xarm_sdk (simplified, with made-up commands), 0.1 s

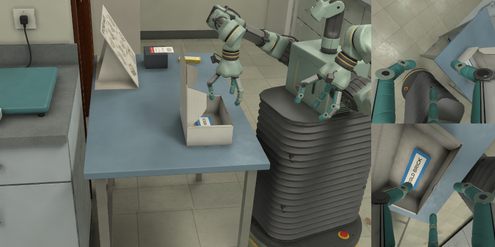R 456 8 134, 0 0 -100, -96 28 0, 93, tips 0 -55 147, 47 28 147, -47 27 147. L 359 363 246, 41 -16 -90, 81 -38 44, 81, tips 0 49 147, 42 -24 147, -42 -24 147. Base. Camera 1199 1357 867, -35 -80 -49, -92 38 3
right.set_servo_cartesian([456.0, 7.9, 134.2, -179.9, -0.1, -106.1])
right.set_gripper_position(555)
right.move_thumb(0.0, -54.8, 146.5)
right.move_index(46.7, 27.6, 146.8)
right.move_middle(-46.8, 27.1, 146.7)
left.set_servo_cartesian([358.6, 363.0, 246.2, 153.7, -1.6, 66.0])
left.set_gripper_position(484)
left.move_thumb(0.0, 48.6, 146.8)
left.move_index(42.1, -24.3, 147.0)
left.move_middle(-41.8, -23.8, 146.8)
base.move(0.0, 0.0, 0.0)

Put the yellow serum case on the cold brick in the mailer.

right.set_servo_cartesian([455.9, 7.4, 134.0, -179.9, -0.1, -106.1])
right.set_gripper_position(559)
right.move_thumb(0.0, -55.0, 146.5)
right.move_index(46.2, 27.8, 146.7)
right.move_middle(-46.5, 27.8, 146.7)
left.set_servo_cartesian([358.2, 363.1, 246.4, 153.8, -1.6, 66.0])
left.move_thumb(0.0, 49.2, 146.8)
left.move_index(41.8, -23.8, 146.5)
left.move_middle(-41.5, -24.4, 146.3)
base.move(0.0, 0.8, -0.2)
